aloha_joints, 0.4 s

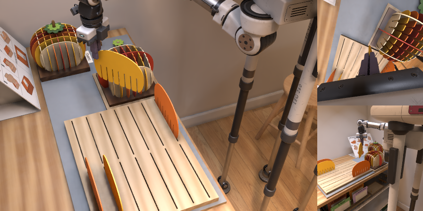R joints 65 106 -81 91 -74 99 -101, 744 -158 245, 0 0 -100, -77 -64 0, 2. Torso joints 681. Base. Camera 926 901 1016, -26 -68 -69, -94 35 1
[1.136, 1.847, -1.409, 1.592, -1.289, 1.721, -1.759, 0.02, 0.681, 0.000, 0.000, 0.000]

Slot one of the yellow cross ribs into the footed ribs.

[1.195, 1.849, -1.344, 1.537, -1.293, 1.797, -2.182, 0.00, 0.681, 0.000, 0.000, 0.000]
